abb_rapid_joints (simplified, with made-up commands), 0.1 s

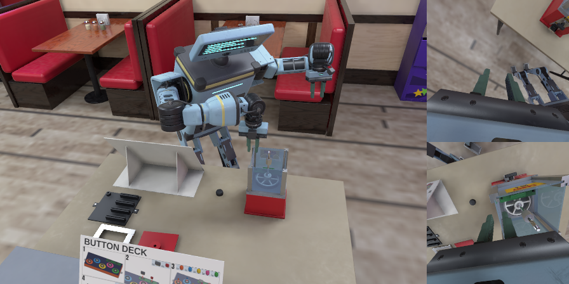R joints 130 26 -95 102 102 -89 -60, 471 -83 275, 1 0 -100, 70 71 0, 20. L joints 88 75 -29 126 101 -112 24, 377 370 344, 15 -8 -99, -43 -90 1, 36. Torso joints 415. Base. Camera 1305 -739 1074, -71 40 -58, 52 85 -5
T_ROB_R: MoveAbsJ [129.9,26.3,-94.5,102.3,102.3,-89.0,-60.1], v10, fine, tool0;
T_ROB_R: g_MoveTo 19.9;
T_ROB_L: MoveAbsJ [87.9,75.1,-29.2,125.9,101.0,-112.2,24.2], v10, fine, tool0;
T_ROB_L: g_MoveTo 35.6;
Set_torso [414.7];
Set_base [0.0,0.0,0.0];

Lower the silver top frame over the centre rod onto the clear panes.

T_ROB_R: MoveAbsJ [130.3,26.3,-93.9,102.1,102.9,-89.7,-60.2], v60, fine, tool0;
T_ROB_L: MoveAbsJ [88.0,75.1,-29.2,125.9,101.0,-112.3,24.2], v10, fine, tool0;
Set_base [0.0,0.1,0.0];
